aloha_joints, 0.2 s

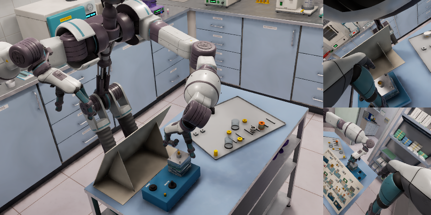R joints 106 106 -65 125 104 -71 1, 447 -499 465, -1 1 -100, 94 35 0, 119, tips 21 -14 152, 30 130 154, 6 130 155. L joints 98 -1 -89 60 114 -100 -112, 646 -188 177, 2 -1 -100, 100 8 2, 84, tips 21 13 152, 22 -129 153, 8 -54 95. Torso joints 511. Base. Camera 1390 -997 1075, -60 60 -53, 74 67 -8
[1.717, -0.010, -1.550, 1.055, 1.988, -1.750, -1.958, 0.71, 0.021, 0.013, 0.152, 0.022, -0.129, 0.153, 0.008, -0.054, 0.095, 1.854, 1.848, -1.132, 2.179, 1.816, -1.246, 0.019, 1.00, 0.021, -0.014, 0.152, 0.030, 0.130, 0.154, 0.006, 0.130, 0.155, 0.511, 0.000, 0.000, 0.000]

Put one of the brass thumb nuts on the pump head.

[1.717, -0.010, -1.550, 1.055, 1.987, -1.750, -1.958, 0.72, 0.021, 0.013, 0.152, 0.022, -0.129, 0.153, 0.009, -0.054, 0.093, 1.854, 1.848, -1.132, 2.179, 1.816, -1.246, 0.019, 1.00, 0.021, -0.014, 0.152, 0.030, 0.130, 0.154, 0.006, 0.130, 0.155, 0.511, 0.000, 0.000, 0.000]
